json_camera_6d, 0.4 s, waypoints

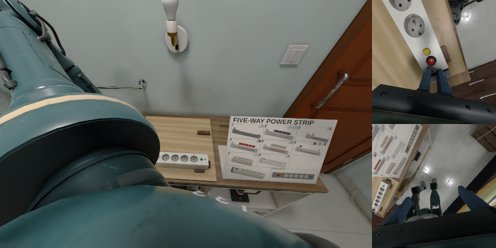R 381 114 118, 0 71 70, 68 52 -52, 110. L -243 143 605, 0 72 70, -65 53 -54, 15. Base. Head 47 45. Camera 601, 0 -71 -70
{"right": {"position": [0.381, 0.114, 0.118], "rotation": [0.734, -0.477, 0.484, 0.679, 0.515, -0.523], "gripper": 0.110}, "left": {"position": [-0.243, 0.143, 0.605], "rotation": [0.759, 0.456, -0.465, -0.652, 0.529, -0.544], "gripper": 0.015}, "base": [0.000, 0.000, 0.000], "head": [0.824, 0.778]}

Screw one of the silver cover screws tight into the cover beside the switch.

{"right": {"position": [0.381, 0.114, 0.118], "rotation": [0.734, -0.477, 0.483, 0.679, 0.515, -0.523], "gripper": 0.110}, "left": {"position": [-0.245, 0.147, 0.601], "rotation": [0.967, -0.179, 0.179, 0.253, 0.678, -0.690], "gripper": 0.015}, "base": [0.000, 0.000, 0.000], "head": [0.824, 0.778]}
